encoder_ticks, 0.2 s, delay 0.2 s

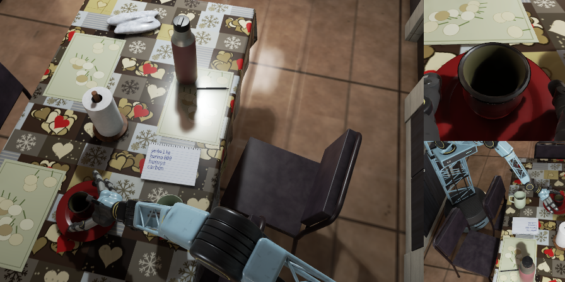R joints -30 72 -3 72 151 25 -67, 934 528 59, 64 56 -53, 66 -75 0, 149, tips 0 -86 178, 30 116 164, 0 87 180, -30 113 166. Torso joints 586. Camera 365 343 1281, 41 -24 -88, -51 -86 0
1710,2871,2018,2868,3764,2330,1282,149,0,-86,178,30,116,164,0,87,180,-30,113,166,586

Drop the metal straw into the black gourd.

1710,2862,2016,2882,3766,2336,1280,152,0,-89,176,30,124,157,0,87,178,-30,125,157,586
